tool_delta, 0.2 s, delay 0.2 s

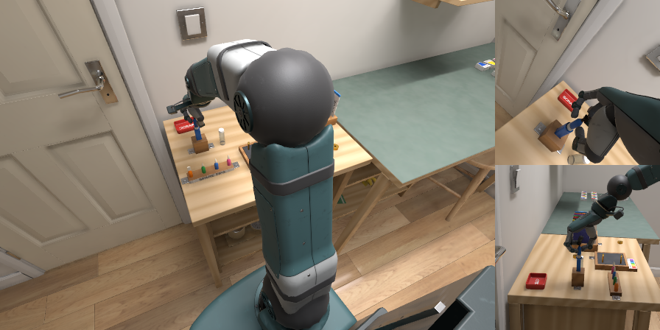R -164 493 606, 0 100 0, -42 0 91, 0, tips 8 35 106, 28 57 109, 7 44 72. Camera 1424, 0 75 66, 100 0 0

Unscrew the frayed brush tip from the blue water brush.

R500500500500500500506t512497499i490504499m500500500
